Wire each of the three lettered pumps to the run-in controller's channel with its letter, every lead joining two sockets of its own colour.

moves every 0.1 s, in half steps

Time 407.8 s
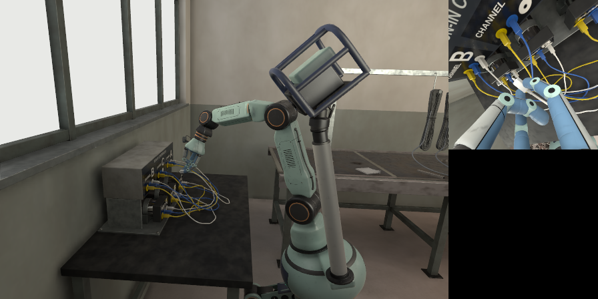C514 R456601555458590487586544525019t500528602i511501648m488501648e554530512

R449498583500536502500
R451506575500534502500
R452514561502532502500
R456522539502528502500
R459526521500522502500
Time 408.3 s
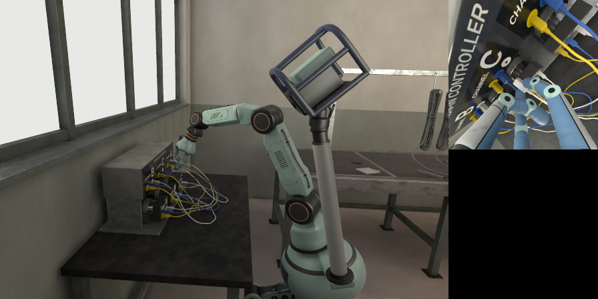C514 R443605572456590500590544500019t500528602i511501648m488501648e542536521

R466522508500514502500
R474514504
R482506501
R490502501
hold
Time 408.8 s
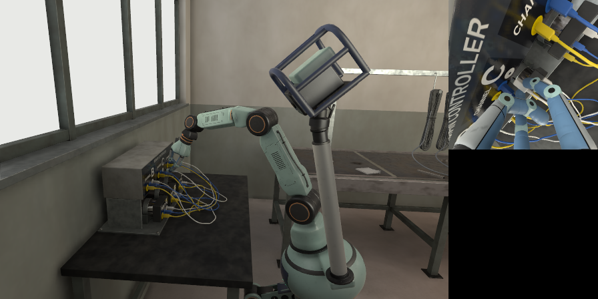C514 R438607573455589502589545496019t500528602i511501648m488501648e538539523

hold
hold
R500500500500502500500
hold
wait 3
R496502500500500498500
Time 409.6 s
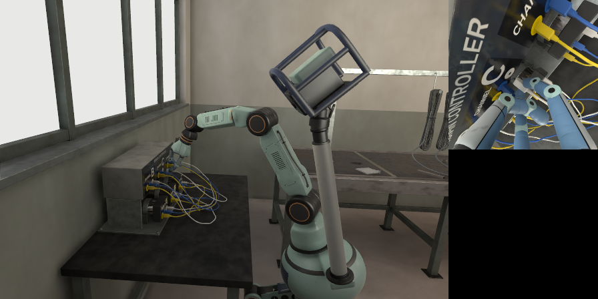C514 R438607572455589503589545495019t500528602i511501648m488501648e538539523

R490504503500500496500
R486506503
R486502501500500498500
R488500501
R486498501
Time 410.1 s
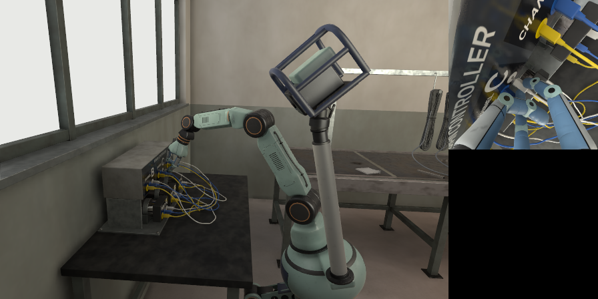C514 R435608573457590502590543495019t500528602i511501648m488501648e535541525

R486498501
R484498501
hold
R494502500
R500504500
